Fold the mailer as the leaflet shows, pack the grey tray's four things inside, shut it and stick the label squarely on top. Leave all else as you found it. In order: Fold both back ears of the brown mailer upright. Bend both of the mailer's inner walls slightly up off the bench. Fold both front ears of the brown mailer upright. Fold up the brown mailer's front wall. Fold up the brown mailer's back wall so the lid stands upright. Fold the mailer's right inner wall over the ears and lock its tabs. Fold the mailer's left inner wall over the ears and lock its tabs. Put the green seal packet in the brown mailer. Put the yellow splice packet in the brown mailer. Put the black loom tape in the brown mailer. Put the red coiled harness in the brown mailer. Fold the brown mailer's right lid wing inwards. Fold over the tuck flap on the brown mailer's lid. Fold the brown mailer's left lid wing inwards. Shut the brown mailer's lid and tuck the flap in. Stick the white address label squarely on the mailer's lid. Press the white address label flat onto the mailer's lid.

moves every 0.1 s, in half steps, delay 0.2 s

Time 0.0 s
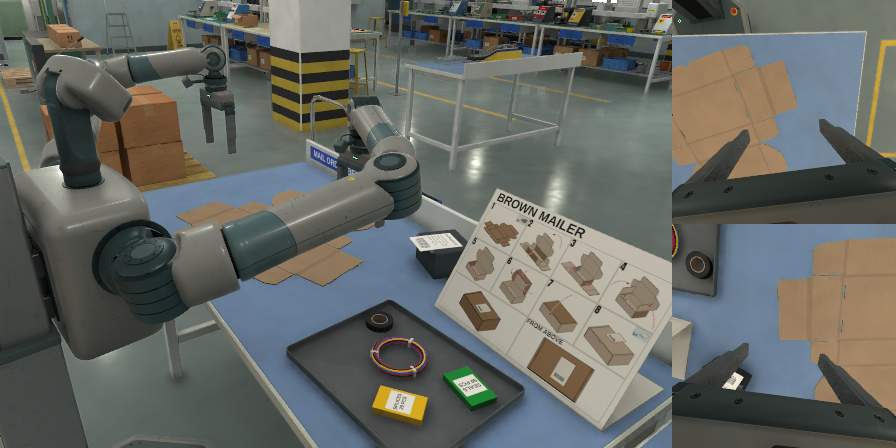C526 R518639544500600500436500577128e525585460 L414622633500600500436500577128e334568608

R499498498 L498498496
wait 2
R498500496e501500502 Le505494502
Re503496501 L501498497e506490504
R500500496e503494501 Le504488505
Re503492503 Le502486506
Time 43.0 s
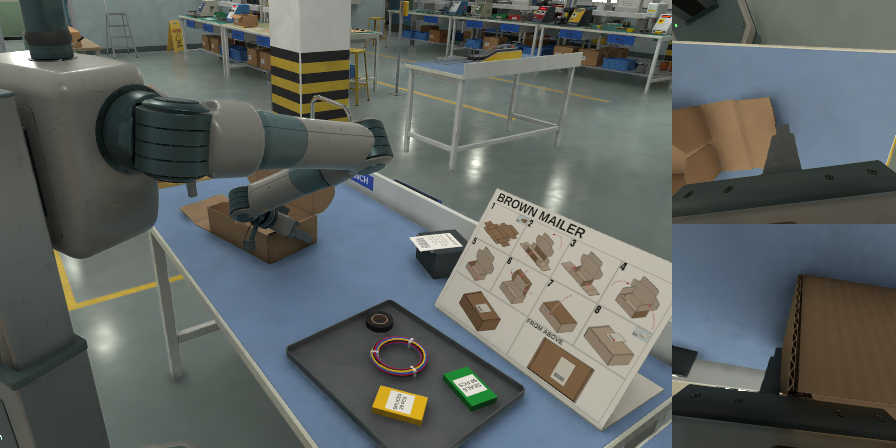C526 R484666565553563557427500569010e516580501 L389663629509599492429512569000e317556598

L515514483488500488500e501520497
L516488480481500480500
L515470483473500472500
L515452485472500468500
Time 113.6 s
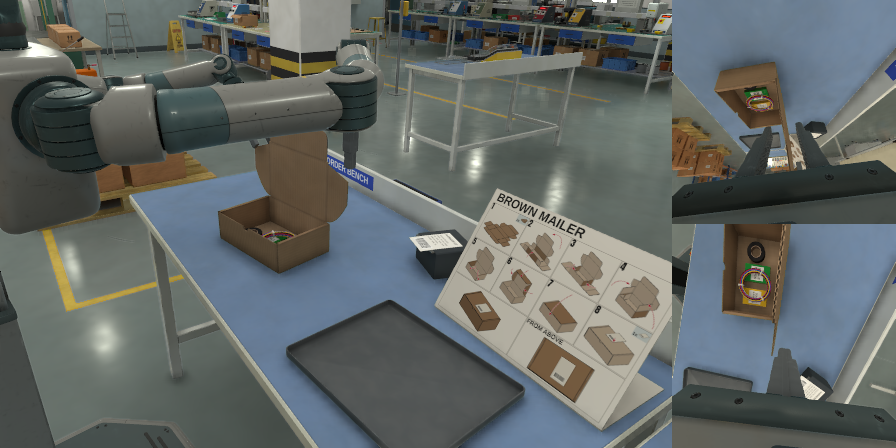C526 R511610553500600500573500568000e505548468 L453615607548570447574500568044e337583629

R495518498 L533552454
R494518496 L523536467
R496518495 L512520482
R496518495 L504506490502500499464
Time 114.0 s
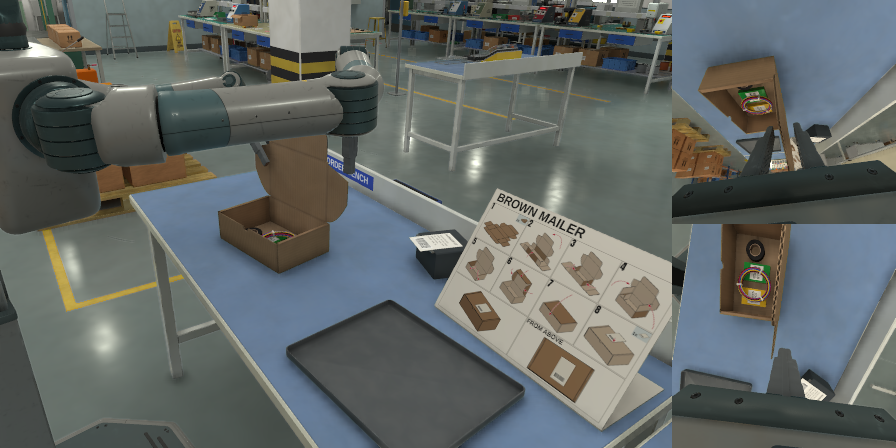C526 R511613553500600500573500568000e505550468 L458624600548570447574500567036e341587627

R495518498 L500500496
R495518498
R495518498
R494518496
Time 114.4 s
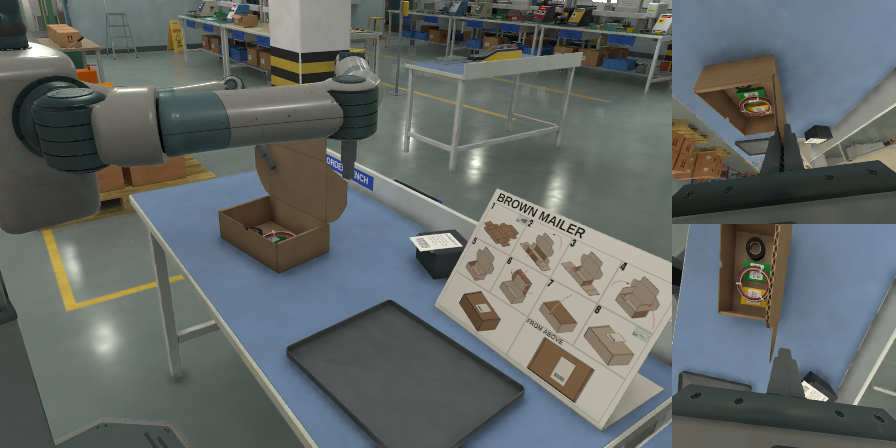C526 R510617553500600500573500568000e505552468 L460626599548570448574500568003e343588626

R488512486501502497500
R479506476503502497500
R469500467506500493500
R461496464508500492500
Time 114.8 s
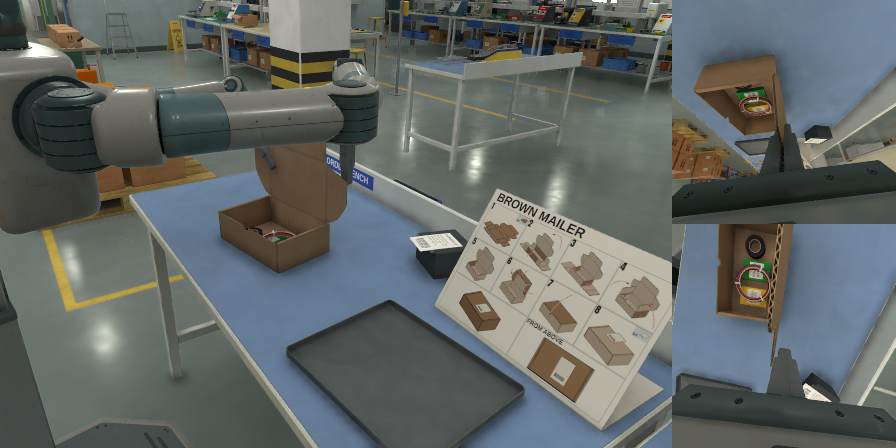C526 R508620551501600500573499568000e505553466 L460626599548570448574500568003e343588626

R452496468510500492500
R442496474510500492500
R432496487509500490500e503494486 L501498502
R425496501509500490500
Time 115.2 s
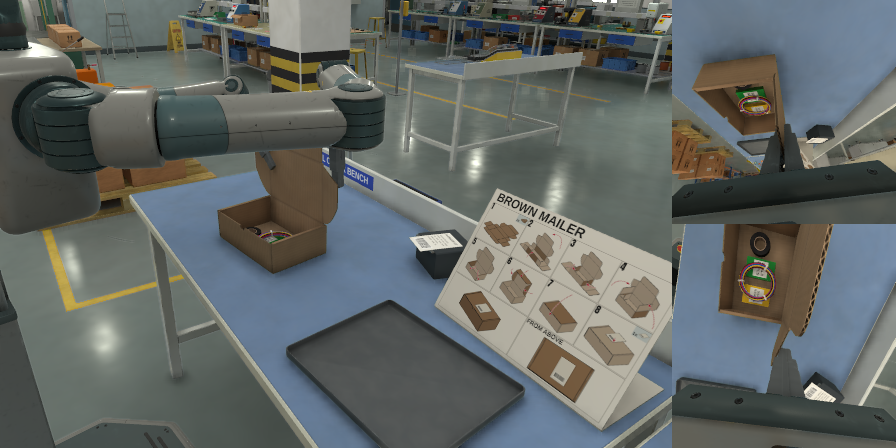C526 R502620546506600506573492568000e507554458 L459626599547570447575500566003e343588626

R425496518509500490500
R431496531510498492500 L502498499500494500500
R443496541510498492500
R453496548510500492500 L502498499
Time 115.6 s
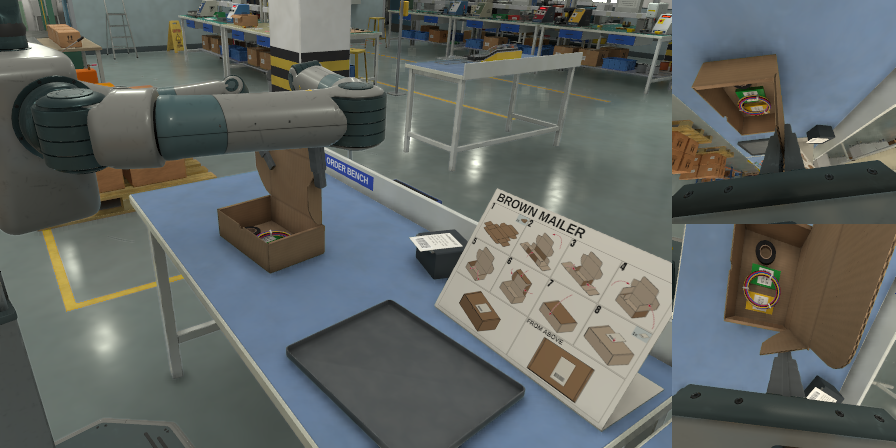C526 R490619548513599511572484567000e507553459 L459626599547570446575500566004e343588626

R463498557511500491500
R472498563511498491500
R489498561510498492500
R501498556508498492500
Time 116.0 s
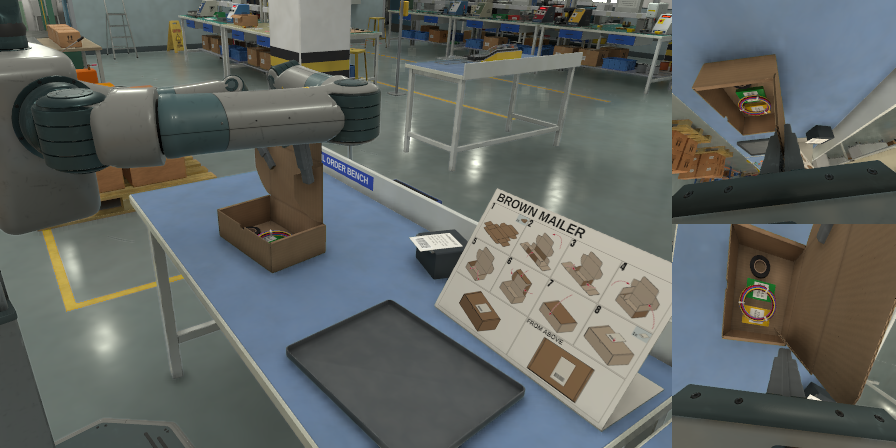C526 R484619556518597516571476566000e505553467 L459626599548570447574500567003e343588626

R509498542507500495500
R508498529505500496500
R506498515
hold
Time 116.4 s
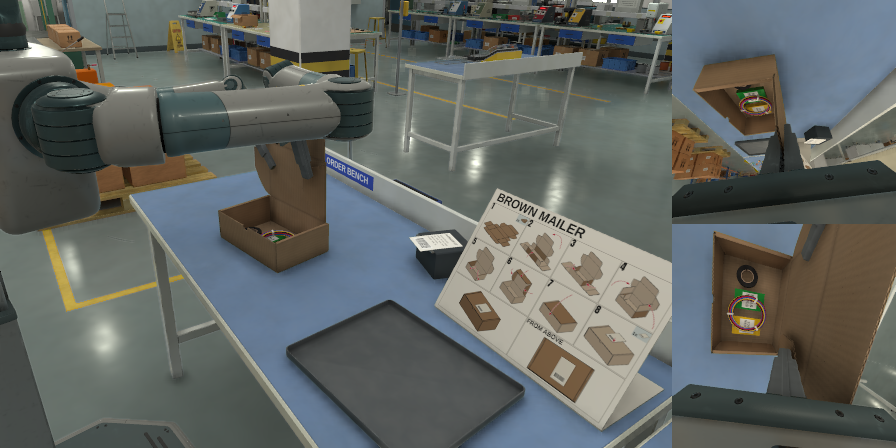C526 R484620564521596519570472565000e503553472 L459626599548570448574500568003e343588626

hold
hold
hold
hold
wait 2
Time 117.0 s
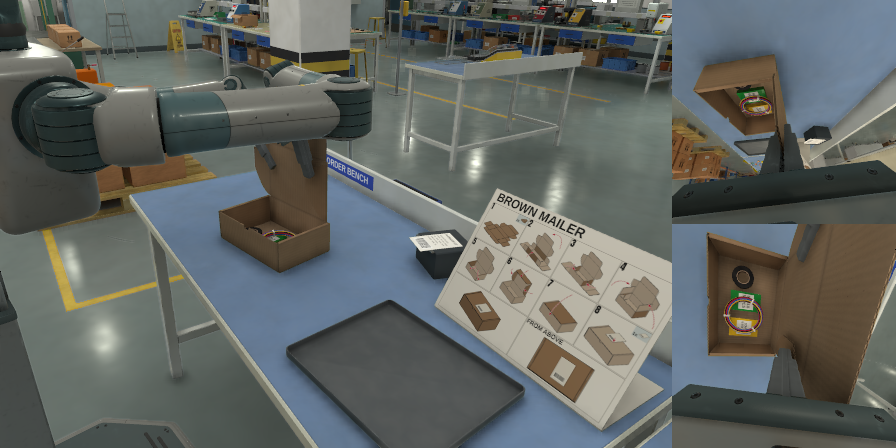C526 R485620565522596520570471565000e503553473 L459626599549570448573500568003e343588626

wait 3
R498496496
R494486485
R490470472501500502500
R490436465497500503500
R493408466494500507500
R488388492486500514500
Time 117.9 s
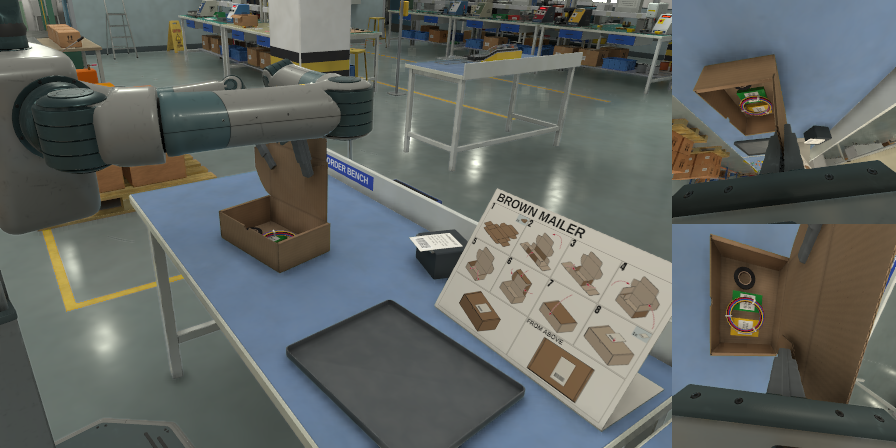C526 R484618564522596520570471565000e503552472 L460626599548570448573500568003e343588626

R483384516481500521500
R477384538477500527500
R476390547475500528540
R490408560479500522540
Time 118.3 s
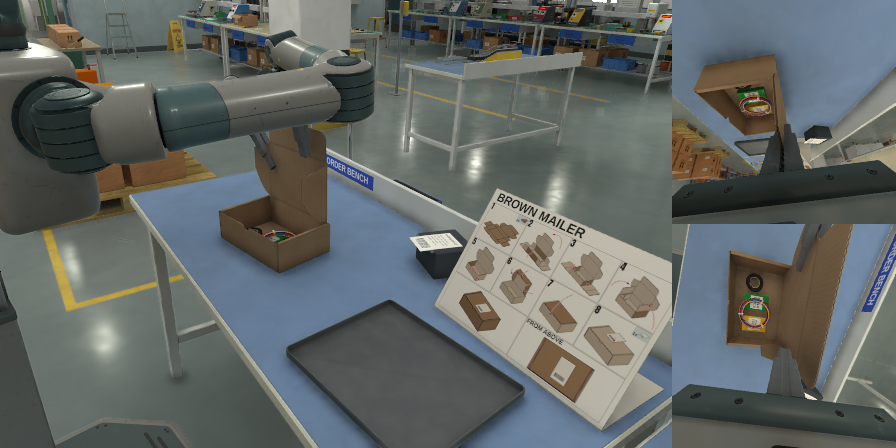C526 R483602561515598514572479566000e502543473 L460626599549570448573500568003e343589626

R511434573486500514528
R532464587492500508500
R544492590
R538534571
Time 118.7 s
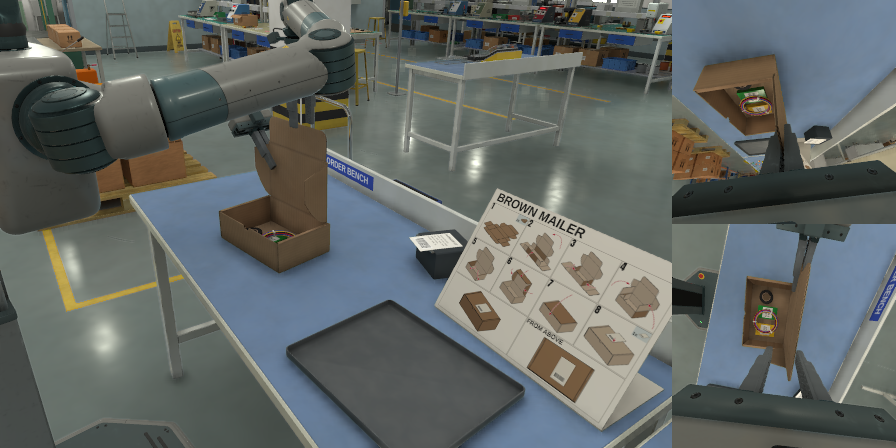C526 R482585573501600500573499568042e492534492 L460626599548570448573500568003e343589626

R521564541
R497560503
R480532478
R465512463
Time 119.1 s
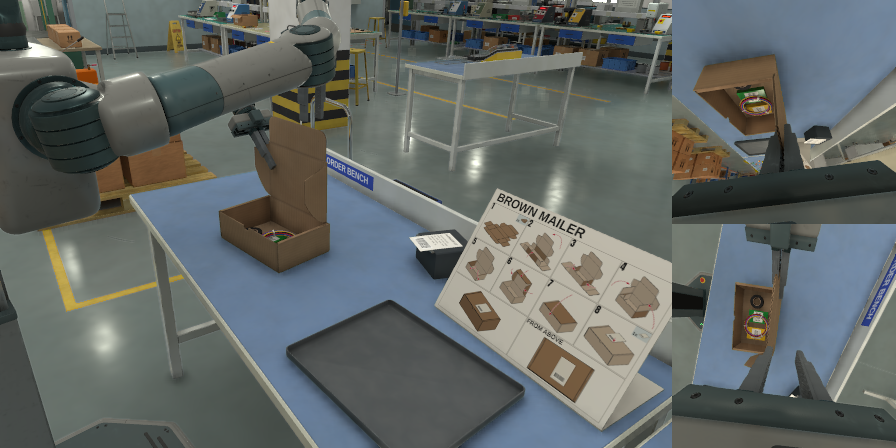C526 R487590585499600499573501568042e486537500 L459626599548570448573500568003e343588626

R457510459
R456520457
R457532459
R466544464e518522475
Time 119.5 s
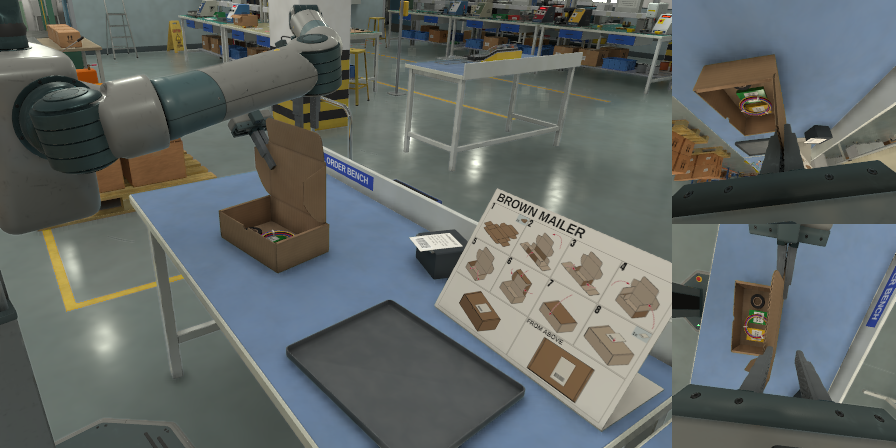C526 R481593579501600500573499568041e491539495 L459626599549570448574499567003e342589626

R473554470
R483558479
R489556485
R497548493
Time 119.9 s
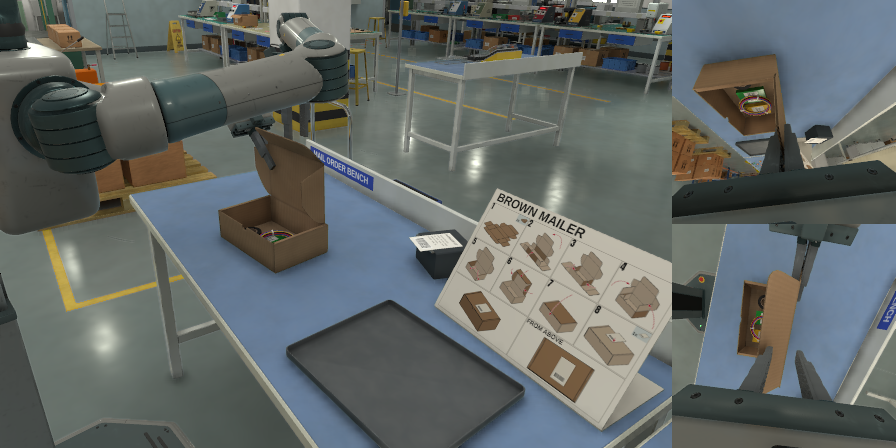C526 R476598575500600500573500568042e493541492 L459626599548570448574499567003e343589626

R501540497
R502532499
R502526499
hold
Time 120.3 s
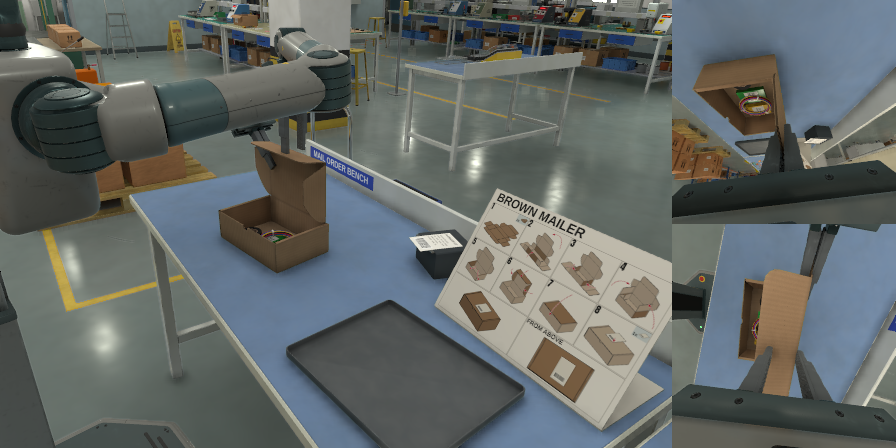C526 R474606573499600499573501568043e494545491 L460626599548570448574500568003e343589626

hold
hold
hold
L500498496501500502537
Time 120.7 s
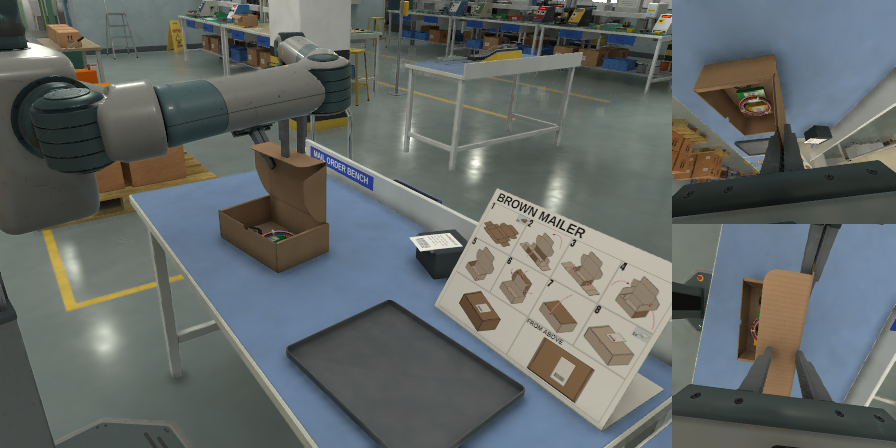C526 R474608573500600500573500568043e494546491 L459626599548570448574500568003e343589626

hold
hold
L501498497500500500500
L484494509504500505500
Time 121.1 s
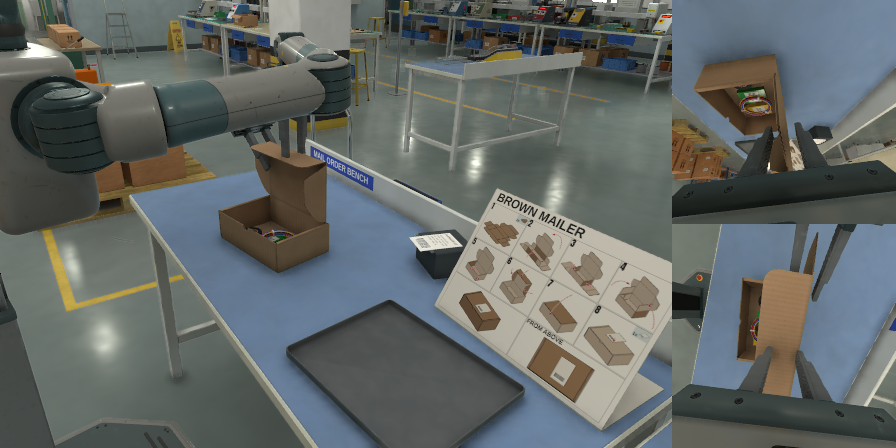C526 R475608573500600500573500568043e494546491 L459625599548571448574500568040e343588626

L458486528512502512500
L433478547520502518500
L422476558524502522500
L426478550527500523500
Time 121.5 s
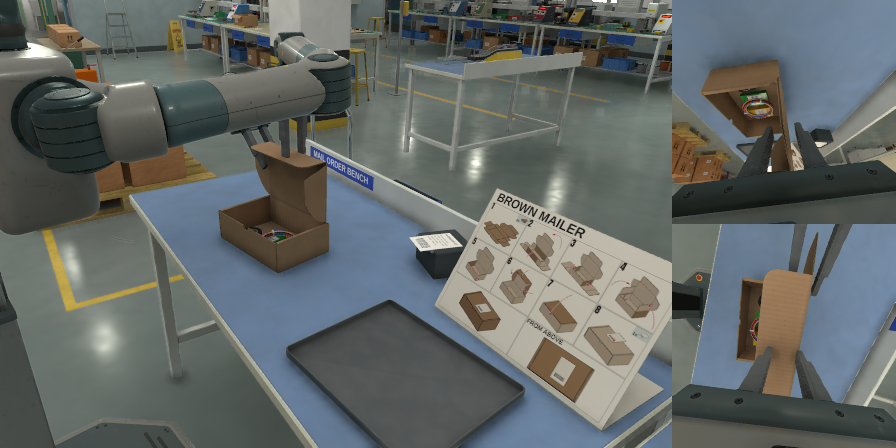C526 R475608573500600500573500568043e494546491 L456624601545574450574500567040e342587627

L435484531524500522500
L448490504522500521500e491460510
L457494481518500518500
L467496462514500514500
